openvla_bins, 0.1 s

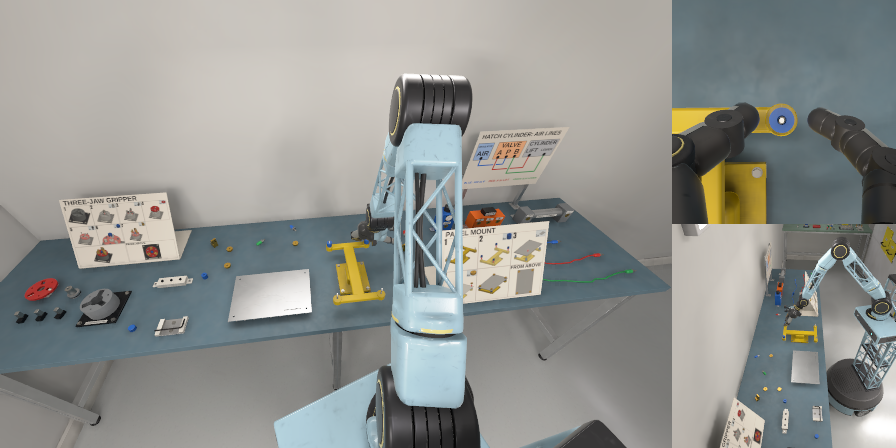R 137 59 1151, -4 30 95, 100 -5 5, 40, tips 0 -33 176, 30 122 159, 0 30 179, -30 125 157. Base. Camera 927, 0 -74 -68

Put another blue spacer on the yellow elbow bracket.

139 117 116 128 136 128 68 128 128 128 128 130 127 128 128 128 128 128 128 128 128 128
